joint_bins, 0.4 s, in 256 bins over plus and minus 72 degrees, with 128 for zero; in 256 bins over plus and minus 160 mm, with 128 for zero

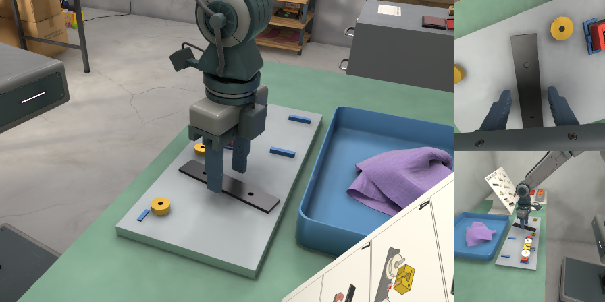R joints -17 43 -8 93 8 45 11, 605 112 39, 0 0 -100, 9 100 0, 48. Torso joints 481. Camera 844 -314 394, -41 73 -55, 86 51 3

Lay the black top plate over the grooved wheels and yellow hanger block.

128 129 128 128 128 126 128 112 128
